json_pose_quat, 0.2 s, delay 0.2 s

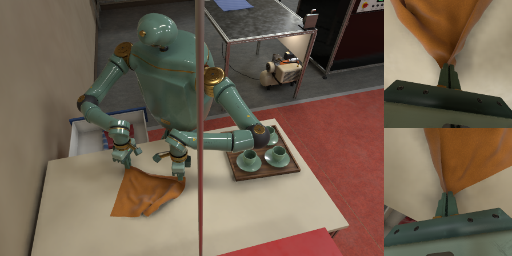R 483 26 840, 5 1 -100, 98 19 5, 2. L 430 267 857, 4 2 -100, -88 -47 -4, 2. Base. Camera 968 669 1774, -61 -38 -69, -51 86 -2
{"right": {"position": [0.483, 0.026, 0.840], "rotation": [0.017, 0.638, 0.770, 0.020], "gripper": 0.002}, "left": {"position": [0.430, 0.267, 0.857], "rotation": [0.017, -0.859, 0.512, -0.012], "gripper": 0.002}, "base": [0.000, 0.000, 0.000]}

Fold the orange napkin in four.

{"right": {"position": [0.489, 0.024, 0.859], "rotation": [0.027, 0.631, 0.775, 0.029], "gripper": 0.006}, "left": {"position": [0.440, 0.264, 0.867], "rotation": [0.034, -0.790, 0.612, -0.021], "gripper": 0.000}}
